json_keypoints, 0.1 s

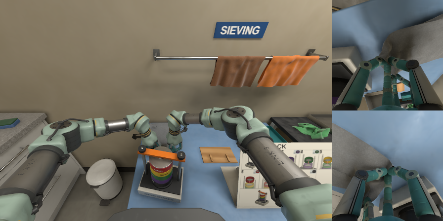R 566 -44 842, -2 0 -100, -99 -16 2, 2, tips 0 -9 144, 8 4 143, -7 5 143. L 560 67 856, 5 -26 -96, 96 28 -2, 0, tips 0 10 145, 6 -4 145, -5 -3 144. Base. Head 0 36. Camera 116 1 1467, 81 0 -59, 0 -100 0
{"right": {"points": [568.6, -44.2, 962.2, 576.8, -42.8, 842.0, 555.5, -46.2, 842.4], "thumb": [0.0, -9.3, 143.6], "index": [7.8, 3.7, 143.2], "middle": [-6.9, 4.8, 143.0]}, "left": {"points": [553.1, 97.4, 971.6, 569.1, 69.4, 855.6, 549.9, 63.7, 856.0], "thumb": [0.0, 9.7, 145.5], "index": [5.5, -3.6, 145.1], "middle": [-5.2, -3.3, 144.3]}, "base": [0.0, 0.0, 0.000], "head": [0.001, 0.627]}

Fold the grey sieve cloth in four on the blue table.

{"right": {"points": [567.9, -44.3, 964.5, 575.1, -43.1, 844.3, 555.4, -46.3, 844.7], "thumb": [0.0, -0.8, 139.3], "index": [-4.7, -2.3, 135.4], "middle": [5.0, -3.2, 134.9]}, "left": {"points": [553.0, 97.3, 971.4, 569.1, 69.3, 855.4, 549.9, 63.6, 855.9], "thumb": [0.0, -0.6, 140.0], "index": [-7.9, 4.4, 136.2], "middle": [6.7, 3.6, 136.9]}, "base": [0.0, 0.1, 0.000], "head": [0.001, 0.625]}
